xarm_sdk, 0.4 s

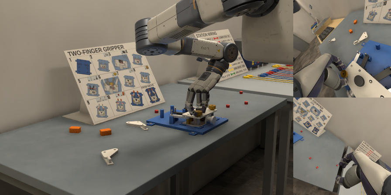R 340 -500 1130, 0 0 -100, 100 0 0, 33, tips 15 23 124, 24 71 125, 7 70 125, -10 40 66, -21 39 60. L 359 -26 869, 0 0 -100, -19 -98 0, 30, tips 15 -25 124, 24 -70 126, 6 -69 125, -10 -40 66, -21 -39 59. Base. Camera -401 1024 1233, 67 -70 -24, -72 -69 -2
right.set_servo_cartesian([340.1, -500.4, 1129.8, -180.0, 0.3, 90.0])
right.set_gripper_position(290)
right.move_thumb(14.7, 22.8, 124.2)
right.move_index(23.8, 70.6, 125.3)
right.move_middle(6.6, 70.5, 125.0)
right.move_ring(-9.8, 40.5, 65.9)
right.move_little(-21.5, 39.1, 59.8)
left.set_servo_cartesian([359.3, -26.5, 868.8, 180.0, -0.2, -10.7])
left.set_gripper_position(263)
left.move_thumb(15.4, -24.6, 124.3)
left.move_index(23.7, -69.6, 125.8)
left.move_middle(6.4, -69.1, 125.2)
left.move_ring(-9.8, -40.0, 66.2)
left.move_little(-21.0, -39.4, 59.3)
base.move(0.0, 0.0, 0.0)

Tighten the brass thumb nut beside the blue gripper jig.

right.set_servo_cartesian([340.2, -500.2, 1129.9, -180.0, 0.2, 90.0])
right.move_thumb(14.8, 22.8, 124.3)
right.move_ring(-9.9, 40.3, 65.5)
right.move_little(-20.8, 38.8, 59.3)
left.set_servo_cartesian([359.4, -27.4, 865.5, 179.9, -0.3, 24.5])
left.set_gripper_position(260)
left.move_thumb(15.6, -24.9, 124.3)
left.move_index(23.6, -69.1, 125.8)
left.move_middle(6.4, -68.5, 125.3)
left.move_ring(-9.8, -39.8, 65.4)
left.move_little(-21.4, -39.1, 58.9)
base.move(0.0, -0.1, 0.0)
